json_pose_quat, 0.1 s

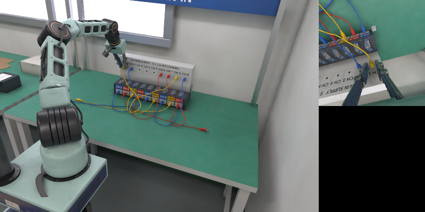R 772 181 172, 50 0 -87, 0 100 1, 26. Base. Camera -407 -434 674, 82 26 -50, 34 -94 6
{"arm": {"position": [0.772, 0.181, 0.172], "rotation": [0.260, 0.003, 0.966, 0.002], "gripper": 0.026}, "base": [0.000, 0.000, 0.000]}

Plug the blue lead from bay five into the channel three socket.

{"arm": {"position": [0.766, 0.181, 0.183], "rotation": [0.260, -0.010, 0.966, 0.006]}}
